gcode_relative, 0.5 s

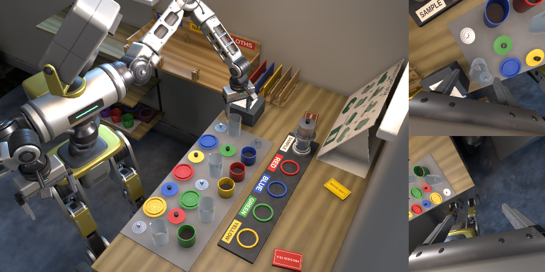R 287 -228 349, 0 0 -100, 0 -100 0, 110. L 243 530 135, 1 1 -100, -41 -91 -1, 76. Base. Camera 994 -350 1209, -50 47 -73, 69 72 -2

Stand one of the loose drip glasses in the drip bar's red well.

T2 G91 G1 X-5.3 Y-0.7 Z-9.9 A-0.2 B0.1 C0.1 S76.5
